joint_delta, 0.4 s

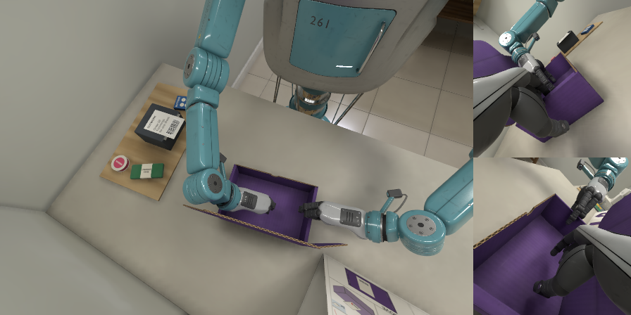R joints 61 9 -46 48 76 -78 -72, 549 -65 34, -4 -1 -100, -7 100 0, 38, tips 15 10 124, 15 83 125, 6 44 75. L joints 54 31 -59 71 112 -54 -76, 527 84 54, 6 -37 -93, -9 92 -38, 29, tips 15 -16 124, 16 -78 125, 6 -44 74. Torso joints 301. Base. Camera 641 -24 657, -31 -22 -93, -35 93 -10

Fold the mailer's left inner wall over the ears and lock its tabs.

R459617533801481466722501t500500500i500500500m500500500 L512502493508492493519500t500499500i500500500m500500502 B500500500
